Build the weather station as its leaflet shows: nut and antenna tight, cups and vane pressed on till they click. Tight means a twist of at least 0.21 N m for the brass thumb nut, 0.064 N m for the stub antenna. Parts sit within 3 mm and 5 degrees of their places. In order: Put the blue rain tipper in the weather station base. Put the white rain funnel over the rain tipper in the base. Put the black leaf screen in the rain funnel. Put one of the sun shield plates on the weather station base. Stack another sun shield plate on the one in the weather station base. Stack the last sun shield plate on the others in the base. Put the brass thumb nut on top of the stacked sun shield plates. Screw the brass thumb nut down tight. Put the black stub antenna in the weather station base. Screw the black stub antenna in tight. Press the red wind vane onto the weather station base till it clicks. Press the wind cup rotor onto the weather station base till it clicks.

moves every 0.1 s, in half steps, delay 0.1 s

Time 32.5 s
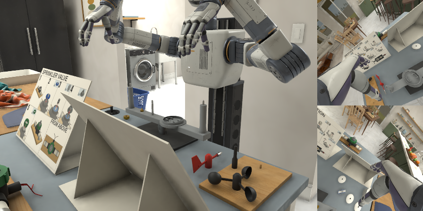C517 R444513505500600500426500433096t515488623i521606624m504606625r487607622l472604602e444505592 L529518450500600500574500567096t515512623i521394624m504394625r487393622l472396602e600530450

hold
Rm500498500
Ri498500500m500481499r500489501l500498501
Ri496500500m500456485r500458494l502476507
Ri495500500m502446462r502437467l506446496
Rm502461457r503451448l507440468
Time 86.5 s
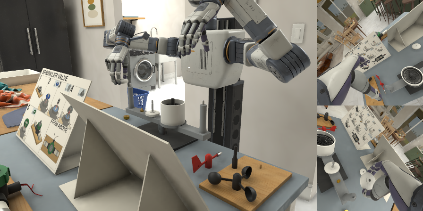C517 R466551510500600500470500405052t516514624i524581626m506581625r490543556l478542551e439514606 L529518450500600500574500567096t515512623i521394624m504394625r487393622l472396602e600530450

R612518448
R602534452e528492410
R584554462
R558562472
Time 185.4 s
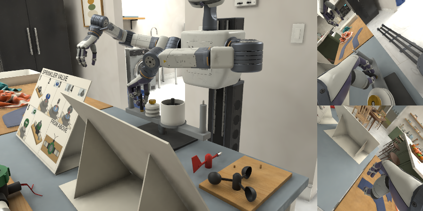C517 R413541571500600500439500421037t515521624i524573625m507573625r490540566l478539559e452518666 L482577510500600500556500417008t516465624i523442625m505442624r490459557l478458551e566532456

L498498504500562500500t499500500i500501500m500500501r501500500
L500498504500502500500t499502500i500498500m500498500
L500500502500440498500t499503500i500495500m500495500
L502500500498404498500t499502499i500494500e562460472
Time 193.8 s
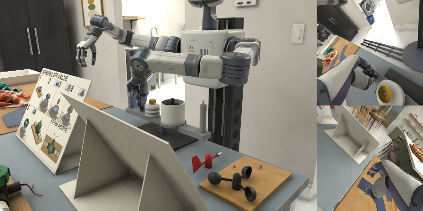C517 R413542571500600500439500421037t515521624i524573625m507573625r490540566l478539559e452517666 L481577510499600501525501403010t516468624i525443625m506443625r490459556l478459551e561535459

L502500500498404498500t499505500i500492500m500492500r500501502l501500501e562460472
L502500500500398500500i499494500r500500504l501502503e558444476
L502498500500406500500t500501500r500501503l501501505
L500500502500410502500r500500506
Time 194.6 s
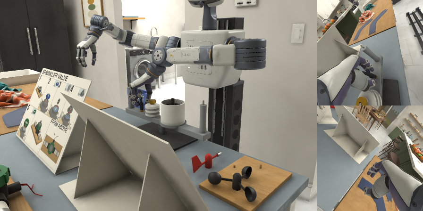C517 R413542571500600500439500421037t515521624i524573625m507573625r490540566l478539559e452517666 L482577510500600500599500486022t515472624i524435625m507435625r490460565l478460557e570522455

L500500502500390500500
L498500500500382500500
L500502500500376498500l501500501
L498502500498376498500e396496562
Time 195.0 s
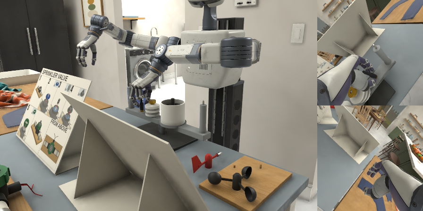C517 R413541571500600500439500421037t515521624i524573625m507573625r490540566l478539559e452517666 L481577510499600501583500555022t515472624i524435625m507435625r490460566l478461559e555522462

L500502502498376496500e398460576
L500500502498378496500t500498500i500501500m500502500e410420586
L502498502498402498500t500495500i500504500m500505500e436420574
L502496500498438498500e462448550
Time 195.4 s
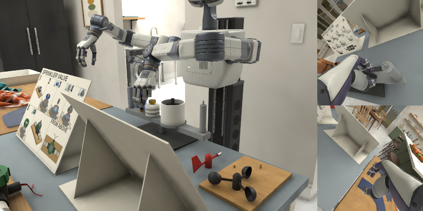C517 R413542571500600500439500421037t515521624i524573625m507573625r490540566l478539559e452517666 L481577510499600500519500598020t515471624i524435625m507436625r490460566l479461559e539512476

L502498500500480498500t500496500i500504500m500505500e488468522
L500500498500508498500t500496500i500504500m500505500e504472506
L500500498500546500500t500496500i500504500e524474486
L500500500500584500500t500498499i499500500m500501499e550492456
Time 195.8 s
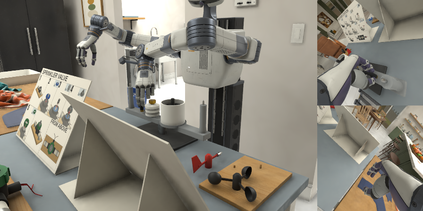C517 R413542571500600500439500421037t515521624i524573625m507573625r490540566l478539559e452517666 L481577510499600500507500600011t515466625i524440625m507441626r490460566l479461559e539506477

L500500500500610500500t500494497i499501499m499502498r500500498l500500499
L500502500500620500500t501490496i499503498m499504497r500500497l500500497
L500500500500622500500t501489496i499505498m500506497r500500497e596506432
L500500500500622500500t500489497m500505498r500500497l501500497
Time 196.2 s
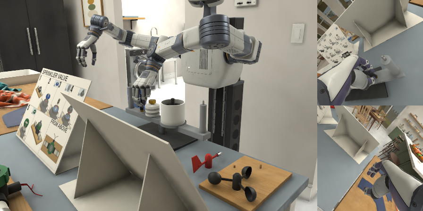C517 R413541571500600500439500421037t515521624i524573625m507573625r490540566l478539559e452517666 L481577510500600500570500571009t516465624i523441625m506442624r490460564l479460557e554507465

L500498500502616502500r500500497e592512450
L500498500502606502500i500504499r500500497l500499498
L500498502502596500500r500500497l500500498
L498500502500588500500
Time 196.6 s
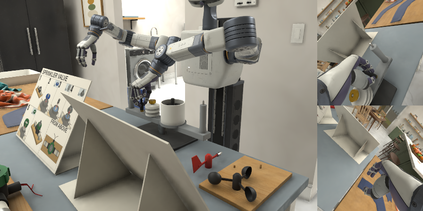C517 R413541571500600500439500421037t515521624i524573625m507573625r490540566l478539559e452517666 L482577510500600500600500505008t516464624i523440625m506442625r490460561l479460555e569509458

L498498502500582502500r500499497l500499498
L498498502502580502500
L498498502502580502500e500572488
L498498502500582502500r499499499l500499498e486602492
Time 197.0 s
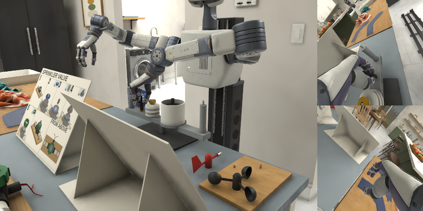C517 R413542571500600500439500421037t515521624i524573625m507573625r490540566l478539559e452517666 L482577510500600500588500452008t515465624i524441625m506442625r490459558l479459552e571516455

L500500502500588502500e472616502
L500500502500602500500
L500500504500602500500t500493498i499502500m500503499
L500500504500574500500t500499500i500501500m500501500l500500501
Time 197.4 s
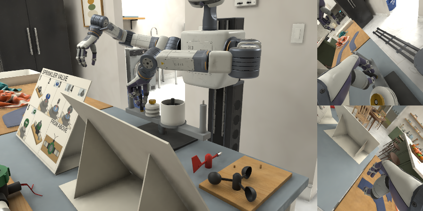C517 R413542571500600500439500421037t515521624i524573625m507573625r490540566l478539559e452518666 L481577510500600500545501411008t516465624i524441625m506442625r490459557l478458551e563533457

L500500504500522498500t500502500i500498500m500498500
L502500502498458498500t499503500i500496500m500496500
L502500500498412498500t499503500i500495500m500495500
L502500500500396500500i500498500m500496500e562454474
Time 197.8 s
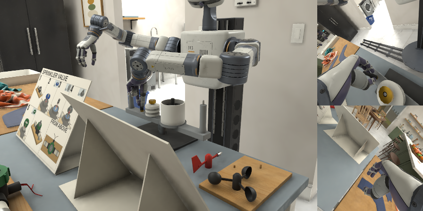C517 R413542571500600500439500421037t515521624i524573625m507573625r490540566l478539559e452518666 L481577510500600500542500409015t515469625i523439625m506440625r490459557l478458552e566532456

L502500500500402500500i500499500m500497500r500500502l500501501
L500500500500408500500i500499500m500498500l501502504
L502502502500412500500t500501500i500498501m500498501r500501505e512470498
L500500502500412500500e496490502
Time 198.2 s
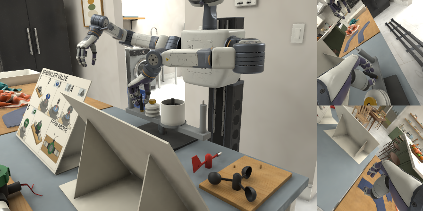C517 R413542571500600500439500421037t515521624i524573625m507573625r490540566l478539559e452517666 L481577510500600500588500453019t515470625i523437625m506436625r490459559l478460554e572524454

L500500500500406500500i500499500l501502503
L498498500500398500500r500500502l501501503
L498500500500390500500r500500502
L498500502500386500500r500500502
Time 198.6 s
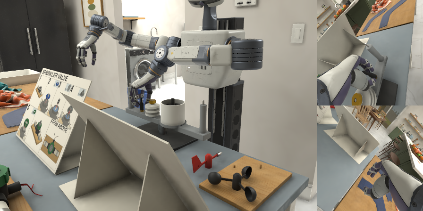C517 R413541571500600500439500421037t515521624i524573625m507573625r490540566l478539559e452517666 L482577510500600501599500514021t515471625i523435625m506435626r490460563l479461558e565523457

L498500500498380500500r500500502l500500501e402492550
L500500500498378498500r500500502l500500501
L500500500498376496500e398466572
L502500502500376496500e406430584
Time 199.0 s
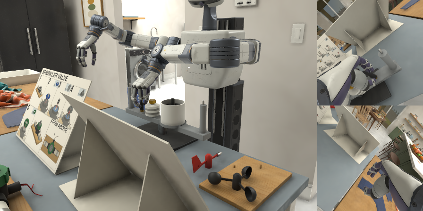C517 R413542571500600500439500421037t515521624i524573625m507573625r490540566l478539559e452517666 L481577510499600501560500580021t515471625i523435625m506435626r490460566l479461559e547522467

L500498500498396498500e428416578
L502498502496436498500
hold
L502500498500496498500
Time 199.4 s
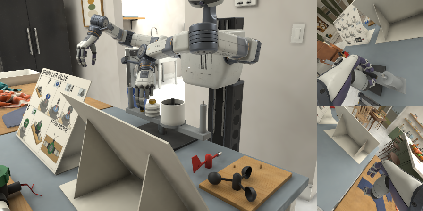C517 R413542571500600500439500421037t515521624i524573625m507573625r490540566l478539559e452517666 L481577510499600499507501600021t515471625i523435625m506435626r490460566l479461559e538511477

hold
L500500500t500495500i500504500m500505500
L500500502500494500500e496492506
L500500502500488500500t500495500i500504501m500506500e492488512
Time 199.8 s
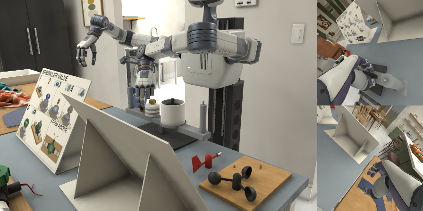C517 R413542571500600500439500421037t515521624i524573625m507573625r490540566l478539559e452517666 L481577510499600500506501600017t515469625i524437625m506438626r490460566l479461559e538511477

L500500500500496500500t500495500i500504500m500504500e498476510
L500502500500514500500t500498499i500501499m500501499e506478502
L500500498500554500500t500494498i500503499m500503498r500500499l500500499
L500500500500590500500t501489496i499505498m500505497r500500497l501500498
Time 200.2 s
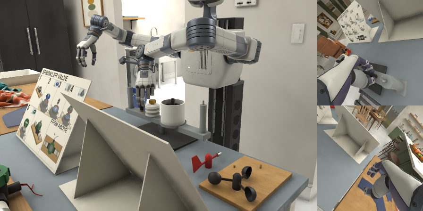C517 R413542571500600500439500421037t515521624i524573625m507573625r490540566l478539559e452517666 L481577510499600499509501600011t515466625i524439625m506441625r490460566l479461559e539507477

L500498498500614500500l501500497
L500498498500620500500t501489496r500500497
L500498500500622500500i499505498m500505498r500500497l501500497
L498498500502620502500e598514440
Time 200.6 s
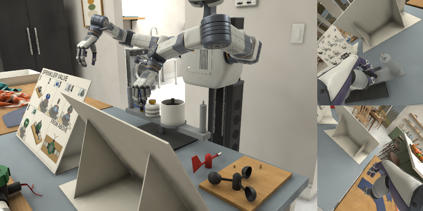C517 R413541571500600500439500421037t515521624i524573625m507573625r490540566l478539559e452517666 L482577510500600500573500568008t516464624i524440625m506442625r490460562l479461556e555507465

L498498500502612502500r500500497l500499498
L500498502502604502500l500500498
L500498502500596500500r500499497l500499498
L500498502500588500500e534506486
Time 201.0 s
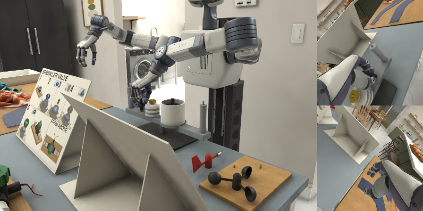C517 R413541571500600500439500421037t515521624i524573625m507573625r490540566l478539559e452517666 L482577510500600500600500502008t516464624i524441625m506442625r490460559l479461553e569510457

L498498502502580502500
L498498504502580502500t500489497r500499498l500499499
L498498504502580502500e496582488
L500498504500582502500e486608492
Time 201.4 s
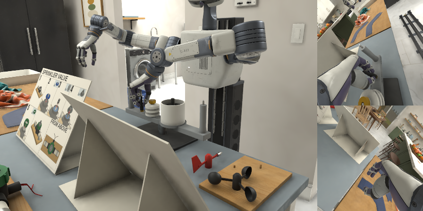C517 R413541571500600500439500421037t515521624i524573625m507573625r490540566l478539559e452517666 L481577510500600500587500450008t515465624i523441625m506443625r490459557l479459552e571517455

L500498502500590500500t501487496i500503500m500503499r500499499l500499499e466620506
L500500502500604500500
L500500504500598500500t500493498i500502499m500502499
L500500506500566500500t499500500i499501499m500501500r500501500l500501501
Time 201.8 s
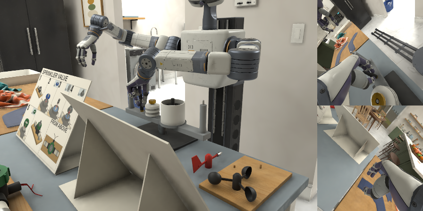C517 R413541571500600500439500421037t515521624i524573625m507573625r490540566l478539559e452516666 L481577509500600501542501409008t516465624i524441625m506442625r490458556l478458551e563534458

L502500504500508498500t500502500i499498499m500498500
L502500502498446498500t500503500i500496500m500496500
L502500500498406498500t500503499i500495500m500495499e562468472
Re500500498 L502500500500398500500i500498501m500496500e558444476
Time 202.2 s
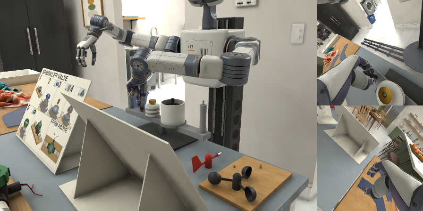C517 R413542571500600500439500421037t515521624i524573625m507573625r490540566l478539559e452517666 L481577510500600500546500411015t515469625i523439624m506440625r490459556l478459552e566532456

L502500500500404500500t500502500m500497500r500500502l501500501
L502500502500408500500i500499500m500497500r500501504l500500503
L500500502500412500500m500498500r499499505l500501503e508480498
L500500500500412500500i500498500m500499501r500501505l501503503
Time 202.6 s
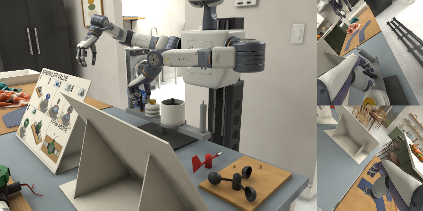C517 R413542571500600500439500421037t515521624i524573625m507573625r490540566l478539559e452517666 L481577510500600500590500456020t515472624i523437625m506436624r490459559l478459554e572523454

L500500500500406500500m500499501r500501504l501502503
L500500500500398500500r500501503l501501503
L498500502500390500500r500500502
L498500500500384500500r500500502
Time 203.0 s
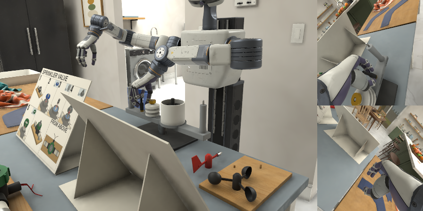C517 R413541571500600500439500421037t515521624i524573625m507573625r490540566l478539559e452517666 L482577510500600501598500518022t515472624i523435625m506435625r490460564l479462557e564523457

L498500500498380500500l500499501
L500500500498378498500e396492564
L500502502498376496500l500499501e400460572
L500500502498376496500t500499500m500501500l500500501e410426582
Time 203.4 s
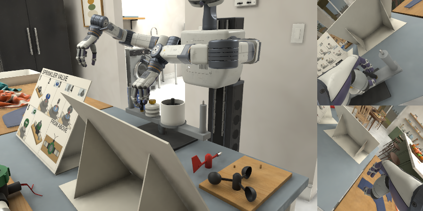C517 R413542571500600500439500421037t515521624i524573625m507573625r490540566l478539559e452517666 L481577510499600501556500583022t515472624i523435625m506435625r490460566l479461559e546521468

L500498502498400498500t500495500i500504500m500505500e432424574
L502498502498434498500e460446552
L502500500500474498500t500495500i500504500m500505500e486462526
L502500498500504498500t500495500i500504500m500505500
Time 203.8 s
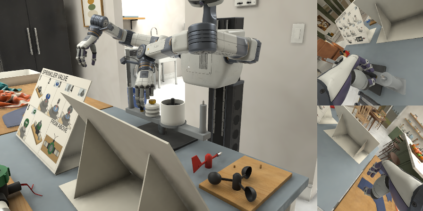C517 R413542571500600500439500421037t515521624i524573625m507573625r490540566l478539559e452517666 L481577510499600499502501600014t515467624i523438625m506439626r490460566l478461559e537510478

L502500498500542498500i500502500e522476486
L500500500500582500500t500496499m500501499
L500500500500610500500t500492497i500502499m500503498r500499498l501499498
L502500500500620500500t500488495i499505498m500505497r500500497
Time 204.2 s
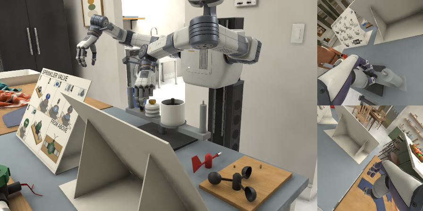C517 R413542571500600500439500421037t515521624i524573625m507573625r490540566l478539559e452517666 L481577510500600500536500593010t516465625i524440625m506441626r490460566l479461559e545506472

L500498498500620500500r500500497l501500497
L500498498502622500500t500488496i499506498m500507497r500500497l500500498
L500498500502614502500r500500497l500500498e592516448
L500498500502606502500r500500497l500500498
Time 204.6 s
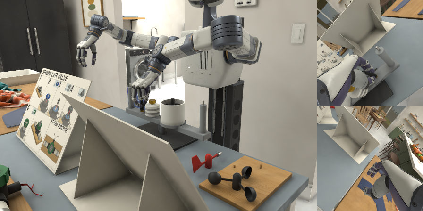C517 R413542571500600500439500421037t515521624i524573625m507573625r490540566l478539559e452517666 L482577510501600500592499539008t516464624i523441625m506442625r490460562l479460556e563509460

L500498502502596502500r500500497l500499498
L498498502502590502500
L498498502502584502500r500499497l500499498
L498498502500578502500
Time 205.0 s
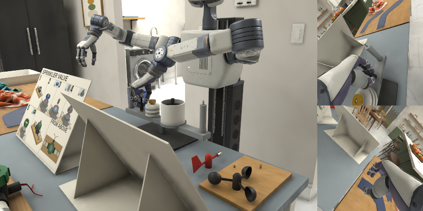C517 R413542571500600500439500421037t515521624i524573625m507573625r490540566l478539559e452517666 L482577510500600500597500477008t515464624i524441625m506442625r490460559l479459554e571511456

L498498502500578502500e498564490
L498498502500582502500m500506498r499499499l500499498e488596492
Re500500500 L500498502500588500500e472616502
L500498502500598500500
